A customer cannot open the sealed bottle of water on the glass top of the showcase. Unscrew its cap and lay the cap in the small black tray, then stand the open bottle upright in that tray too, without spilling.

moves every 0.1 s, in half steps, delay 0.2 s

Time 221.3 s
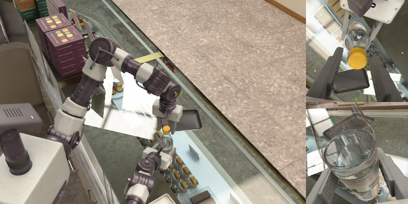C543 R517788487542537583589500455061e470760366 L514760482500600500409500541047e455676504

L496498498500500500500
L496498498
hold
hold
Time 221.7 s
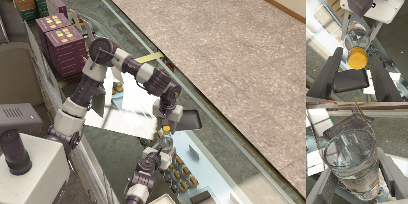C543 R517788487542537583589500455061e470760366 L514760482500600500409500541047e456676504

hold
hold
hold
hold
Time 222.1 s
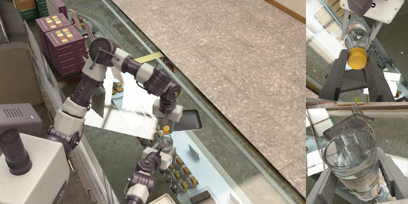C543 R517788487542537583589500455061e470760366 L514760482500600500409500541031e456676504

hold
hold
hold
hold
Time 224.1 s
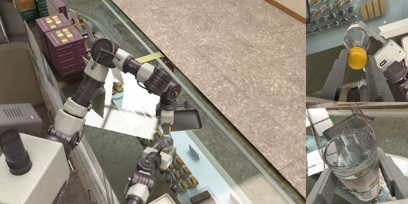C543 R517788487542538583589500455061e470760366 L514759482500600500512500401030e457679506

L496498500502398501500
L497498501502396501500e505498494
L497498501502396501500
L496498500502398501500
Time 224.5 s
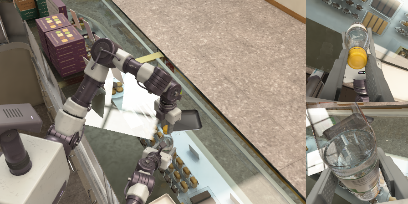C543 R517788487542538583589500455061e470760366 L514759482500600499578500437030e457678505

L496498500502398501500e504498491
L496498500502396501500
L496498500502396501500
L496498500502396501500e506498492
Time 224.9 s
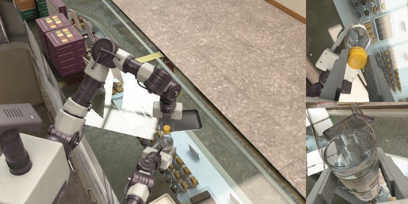C543 R517788487542538583589500455061e470760366 L514759482500600499600500508030e457679506

L496496500502398501500
L496496500502398501500e504496491
L496494500500398500500e505496489
L496492500500398500500
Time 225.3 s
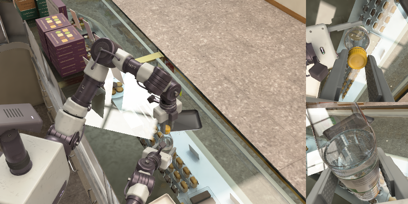C543 R517788487542538583589500455061e470760366 L514759482500600500567500575030e457678505

L496492500500412500500
L496494498500432500500e505494489
L496496498500462500500
hold
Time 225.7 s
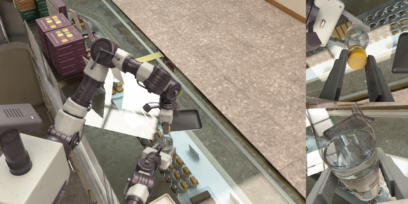C543 R517788487542537583589500455061e470760366 L514758482500600500504500600030e456678505

hold
hold
R496498498500500500540
R496498498500500500540
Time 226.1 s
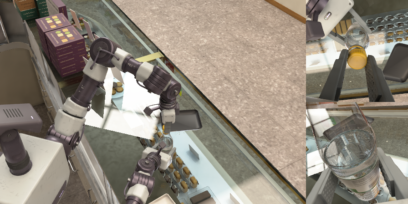C543 R517788487542537583589500455061e470760366 L514758482500600500493500600030e456677505

R496498498500500500540
R496496498501500498538
hold
R496498498500500500500
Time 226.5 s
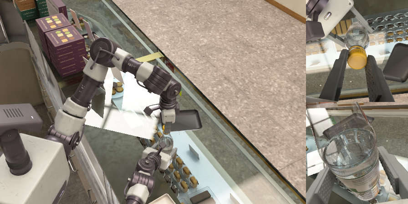C543 R517788487542538583589500455079e470760366 L514758482500600500493500600030e456677505

hold
hold
R491492487 L496490498
R482484469 L496476498
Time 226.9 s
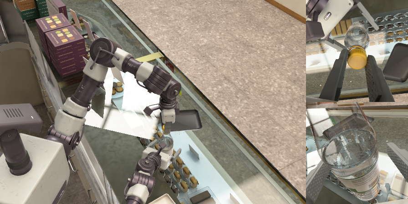C543 R517788487542537583589500455104e470760366 L514758482500600500493500600030e456677505

R473476451 L496474513502510501500
R465470436 L494488539502530501500
R464470433 L492512565502548501500
R468474444 L489538584502560501500
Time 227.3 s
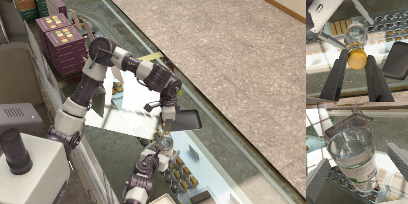C543 R513785480542537583589500455104e471759355 L514754485500600500499500600030e454676504

R475478456 L490554596501566498500
R481486466 L493562595501568498500
R482488469 L497564588503568499500
R485490463 L501564583504570500500
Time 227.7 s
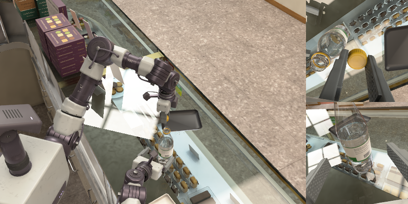C543 R507780468542537583589500455104e470757345 L513763503500600500543500590030e451681513

R487490460 L506564577504570497500e514528516
R485490459 L513566578504570496500
R484492461 L517566578504570496500
R483492458 L522570578504572496500
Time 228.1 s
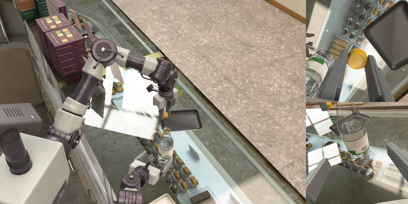C543 R505778461542537583589500455104e469756337 L514778521501600501582499557030e453687517

R483492458e490490457 L526574569504568496500
R484492456 L527574554506560496500
R485494459 L519564534506548496500
R486494466 L511552514504534497500
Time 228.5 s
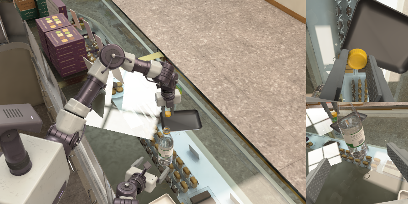C543 R501776452542537583589500455104e467755328 L520793537504600503599496510030e460696519

R488494479 L504532502502518496500
L500514500
hold
L496498498500500500500
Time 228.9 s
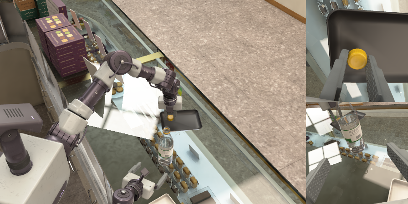C543 R500776446542537583589500455104e465754324 L522804540506600504599495489030e463701521

hold
hold
hold
hold
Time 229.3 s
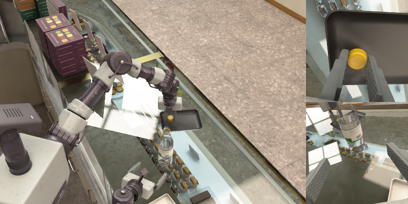C543 R500776446542537583589500455104e465754324 L522804541506600504599494489030e463701521

L496496498
L496496498
R496498498
hold
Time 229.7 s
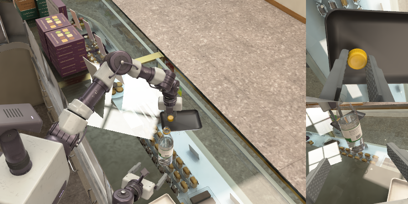C543 R500776446542537583589500455104e465754324 L522804540506600504599494489030e463701521

hold
L497502496
L497506496
L496508498
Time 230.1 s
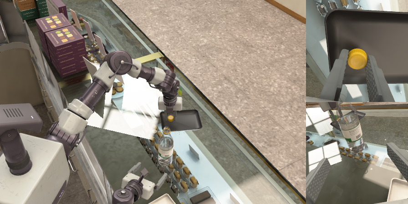C543 R500776446542537583589500455104e465754324 L522804540506600504599494489030e463701521

L496508498
L496508498
L495506497
L496506496
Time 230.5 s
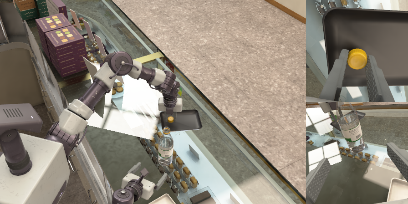C543 R500776446542537583589500455104e465754324 L523806540506600504599495489030e464702521

L497508496
L496508498
R496498498 L496506498
L496504498
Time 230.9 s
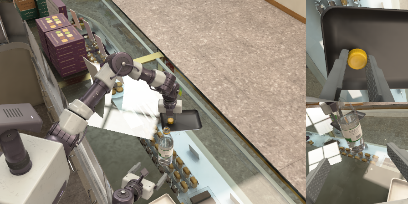C543 R500776446542537583589500455104e465754324 L523808540506600504599495489030e464703521

L496504498
L496498498
hold
hold
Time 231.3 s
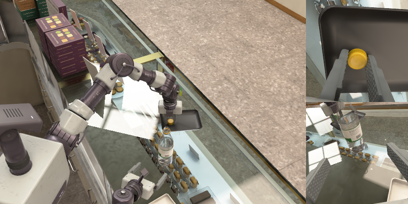C543 R499776446542537583589500455104e465754324 L523809540506600504599495489030e465704521

hold
hold
hold
L496498498500500500510
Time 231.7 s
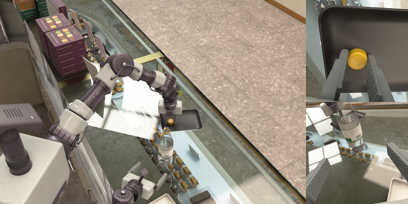C543 R500776446542537583589500455104e465754324 L523809540506600504599495489030e465704521

hold
hold
L494500499
hold
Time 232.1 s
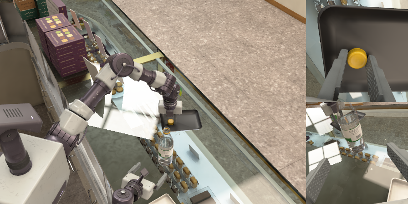C543 R499776446542537583589500455104e465754324 L523809540506600504599495489039e465704521

hold
L496478500501500498540
L495454497499506497540
L494436486496526485540
